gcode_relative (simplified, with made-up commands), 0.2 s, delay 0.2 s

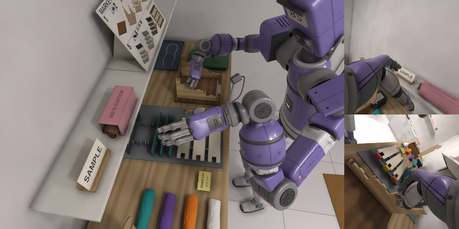R 404 -339 127, 39 -5 -92, 17 99 2, 20, tips 14 29 125, 23 64 125, 6 63 125, -10 42 59. L 551 206 518, 70 -46 -55, -68 -66 -31, 96, tips 15 12 123, 21 -106 124, 4 -106 125, -13 -107 122. Base. Camera 581 590 1026, -4 -63 -77, -99 13 -5

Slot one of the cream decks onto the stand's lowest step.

T1 G91 G1 X-4.6 Y-4.9 Z18.6 A1.4 B1.0 C-5.8 S67.8
T1 M100 (thumb) 0.0 -7.5 0.1
T1 M100 (index) 0.0 7.1 0.1
T1 M100 (middle) -0.6 7.4 0.1
T1 M100 (ring) 0.0 -0.3 1.3
